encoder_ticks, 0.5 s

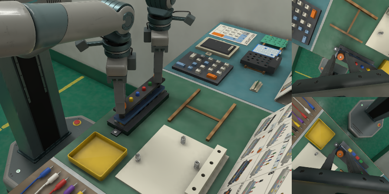R joints 109 29 -107 118 -78 76 51, 504 -93 95, 0 0 -100, -56 83 0, 42. L joints 113 27 -112 116 -76 71 -63, 511 91 93, -1 0 -100, 55 -84 0, 42. Torso joints 597. Base. Camera 904 -568 622, -43 65 -63, 83 56 0
3293,2375,833,3391,1161,2912,2628,42,3335,2353,771,3373,1186,2860,1327,42,597,0,0,2048

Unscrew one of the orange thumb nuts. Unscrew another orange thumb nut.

3291,2376,831,3391,1159,2910,2637,3,3335,2352,771,3372,1187,2860,1329,5,597,0,0,2048
